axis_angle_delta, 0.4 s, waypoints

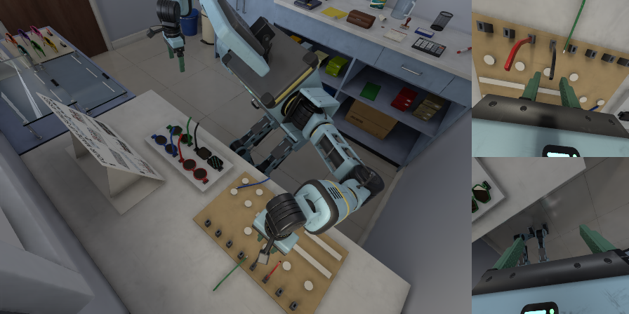R 401 -278 204, 0 0 -100, 0 -100 0, 110. L 480 553 106, 3 0 -100, 28 -96 1, 38. Base. Camera 702 662 793, -35 -49 -80, -85 52 6

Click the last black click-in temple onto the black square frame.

right position: 0.0 -0.1 0.0
left position: -0.1 0.6 0.0; rotation: 0.98 -0.05 0.21 0.3
base: 0.0 0.0 0.0
